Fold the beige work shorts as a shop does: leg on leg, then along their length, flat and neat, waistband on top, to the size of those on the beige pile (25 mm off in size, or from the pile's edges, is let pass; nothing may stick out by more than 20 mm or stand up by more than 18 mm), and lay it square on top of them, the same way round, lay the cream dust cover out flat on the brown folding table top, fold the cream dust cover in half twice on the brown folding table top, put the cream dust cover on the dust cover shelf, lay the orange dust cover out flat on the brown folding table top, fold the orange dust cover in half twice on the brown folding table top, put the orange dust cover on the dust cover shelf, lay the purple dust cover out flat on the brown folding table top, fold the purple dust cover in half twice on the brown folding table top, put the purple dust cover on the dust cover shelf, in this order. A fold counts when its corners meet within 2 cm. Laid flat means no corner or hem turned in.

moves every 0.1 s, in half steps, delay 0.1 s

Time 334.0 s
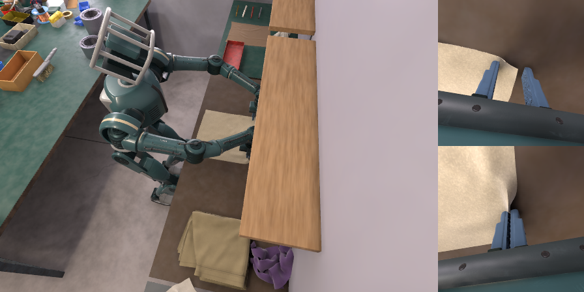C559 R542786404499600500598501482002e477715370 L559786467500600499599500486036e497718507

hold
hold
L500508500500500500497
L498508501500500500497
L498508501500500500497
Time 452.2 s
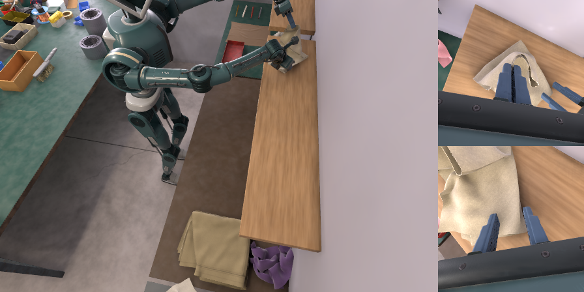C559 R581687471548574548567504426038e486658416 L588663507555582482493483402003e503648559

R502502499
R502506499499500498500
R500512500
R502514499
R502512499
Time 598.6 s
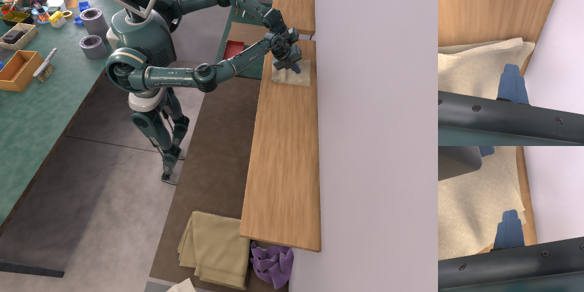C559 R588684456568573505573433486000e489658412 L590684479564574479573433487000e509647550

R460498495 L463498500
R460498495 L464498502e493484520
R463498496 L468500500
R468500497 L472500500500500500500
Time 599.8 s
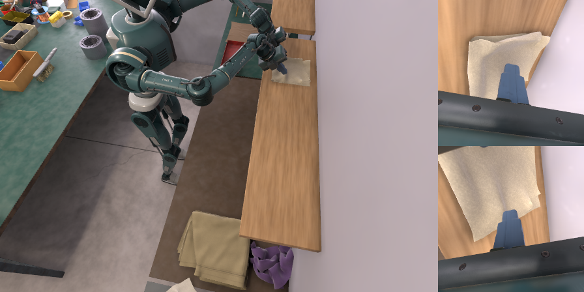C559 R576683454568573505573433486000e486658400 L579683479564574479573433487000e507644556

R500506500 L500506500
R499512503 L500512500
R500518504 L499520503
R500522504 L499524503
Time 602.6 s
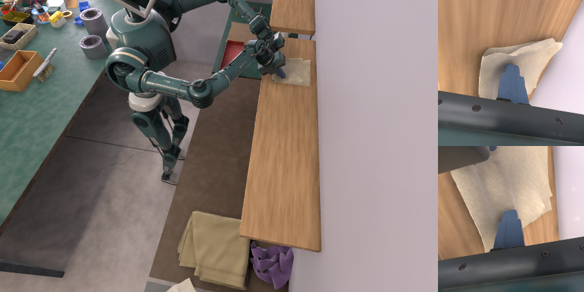C559 R576691456568573505573433486000e486662401 L579691479564574480573433487000e508647556

hold
R497504502 L498504501
R492504502 L492504502
R488506503 L489506502
R488508503 L488508503
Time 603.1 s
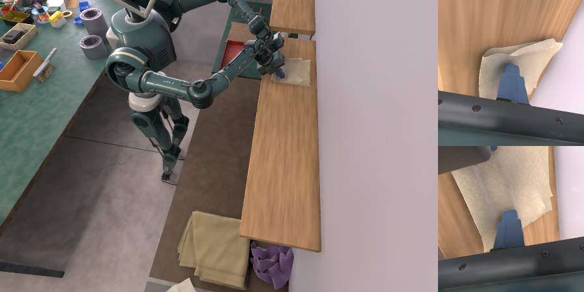C559 R575691456569573505572433486000e486662400 L578691479565574480573433487000e508647557

R489510504 L488510503
R489510504 L488510503
R489512504 L488512503
R488514503 L488514503
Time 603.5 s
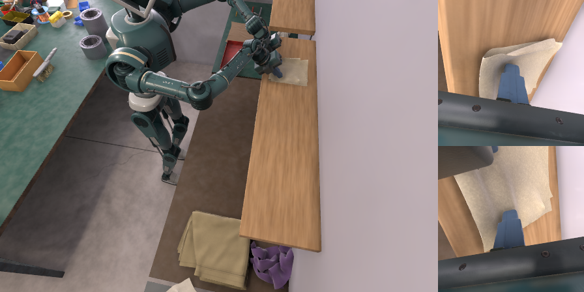C559 R572691457569572505572432486000e485663398 L575691480565573480572432487000e507647559

R486514504499500503500 L488514503
R488516503 L488516503
R488518503 L488518503500500504500
R486518504 L486518504
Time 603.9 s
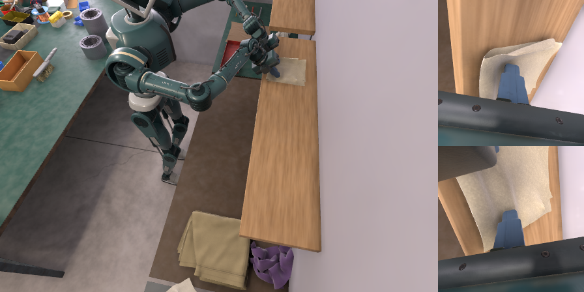C559 R570691457570572505571431486000e485663397 L573691480565573479572432487000e507647560

R486520504 L486518504
R486520504 L486520504
R486520504 L486520504
R486522504 L486522504
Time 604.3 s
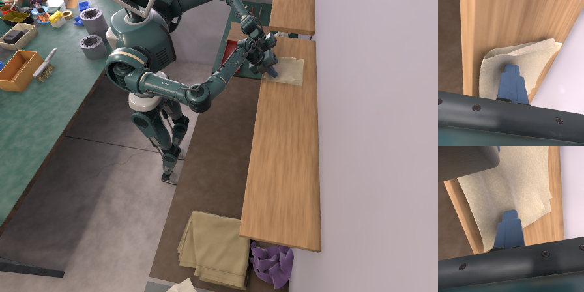C559 R567691458570571505571431486000e484663396 L570691480566573479572431487000e506647561

R486522504 L486522504
R486524504 L486524504
R484524505 L486524504
R484524505 L484524505
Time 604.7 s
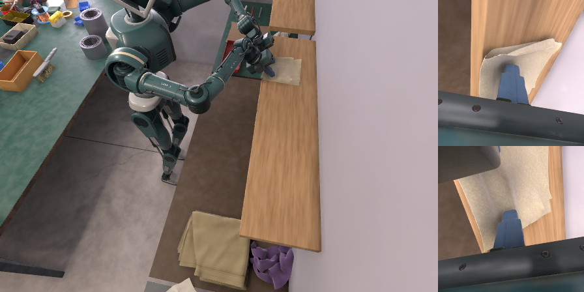C559 R564691459570571505571431486000e484663394 L567691481566572479571431487000e506647563

R486524504 L484524505
R486526504 L486526504
R488526503 L490526503
L494526501
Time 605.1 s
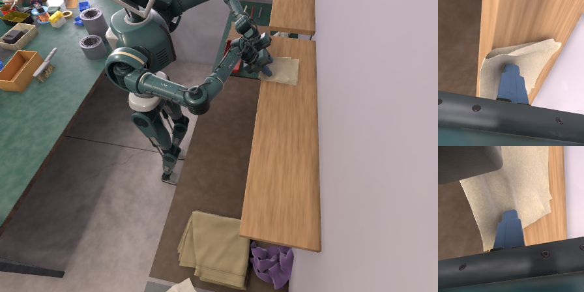C559 R561691459570571505571431486000e483664393 L565691481566572479571431487000e506646564

hold
hold
R495524503 L492526502
R490524503 L489524504
R488522503 L489524504
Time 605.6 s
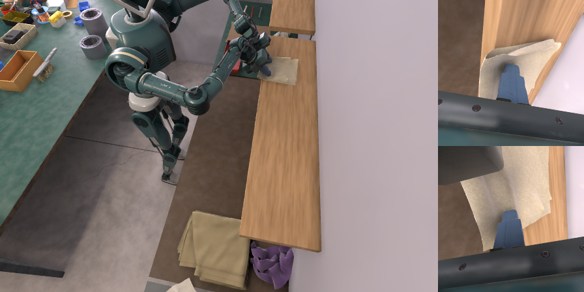C559 R560691459570571505571431486000e483664393 L563691481566572479571431487000e505646564

R488522503 L489522504
R488520503 L489522504
R489520504 L489522504
L490522503
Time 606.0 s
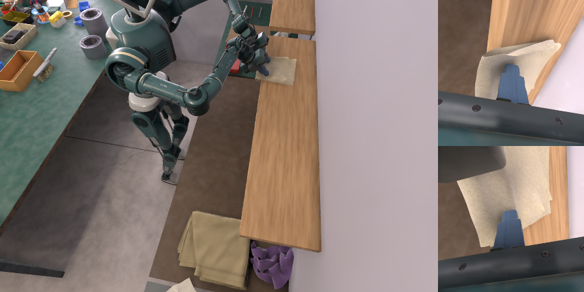C559 R557691460570571505571431486000e483663393 L561691482566572479571431487000e505646565

hold
R498520501
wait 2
R500514500 L498516501
R500508500 L498508501
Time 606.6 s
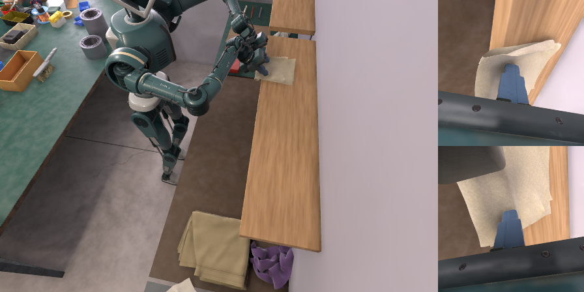C559 R557691460570571505571431486000e483663392 L561691482566572479572431487000e505646566

R498496501 L498498501501500506500
R497484499 L498488501
R497476499 L498480501499500503500
R498476501501498502500 L498478501
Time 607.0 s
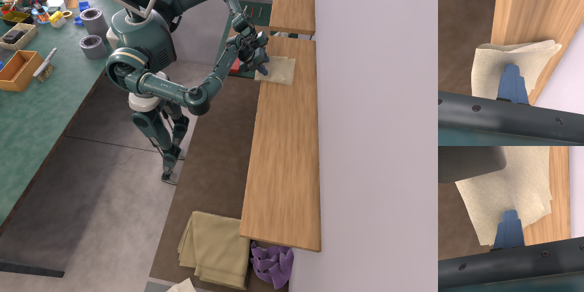C559 R557689460568573505573433486000e483662393 L561690482564574480573434486000e505645566

R500484500 L501484502
R500490500498500501500 L501490502
hold
R500498500
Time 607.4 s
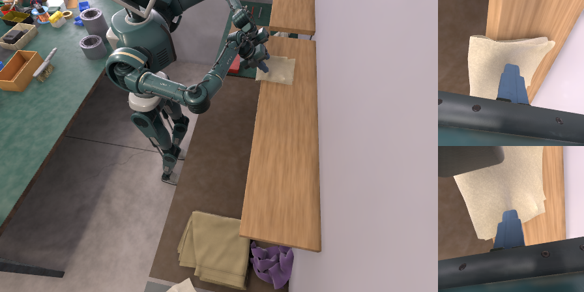C559 R556685460568574505573433487000e483660393 L561686482563575480574434487000e504644566

hold
hold
hold
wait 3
R494494501501500497540 L494494501499500498540
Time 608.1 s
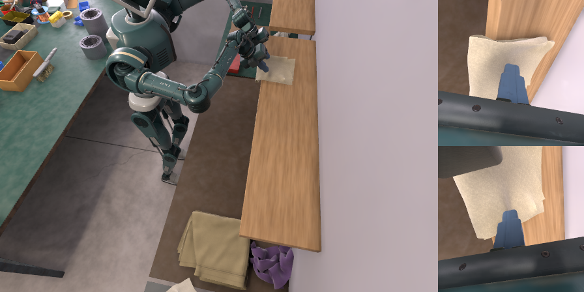C559 R556685460568574505573433487000e483660393 L561686482563575480574434487000e504644566

R488488503500500493540 L487486505497500495540
R479480503500498488540 L480476509497502490540
R473474502499498487538 L473470513495502487540
R466474501500498484500 L469472514494502485500
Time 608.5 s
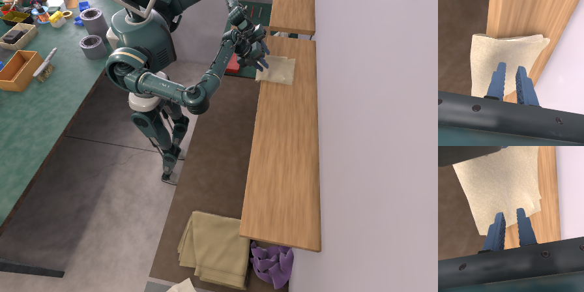C559 R552681460573568505568428487028e481659390 L556682484568570477569429488026e502643570

R464480502499498482500 L467478515493504483500
R463488503498498480500 L464488514493504481500e483498531
R463498503499498482500 L464498514494502482500
R464512502498500485500 L466512513496500486500
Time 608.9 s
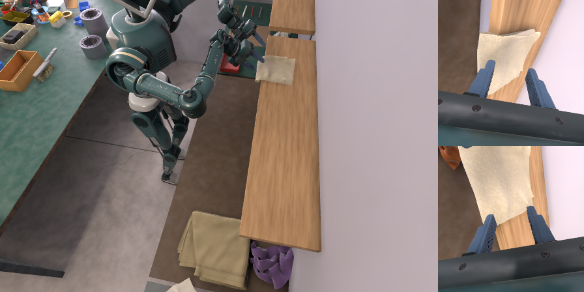C559 R544678461582557507558419489048e479660386 L548678487576559472558419490048e499643577

R466524501496500486500e492510486 L469524511499500487500
R473532502496500486500 L474530508498500485500
R479534500497500488500 L481534507496500486500
R493534500499500491500 L492534502497500490500
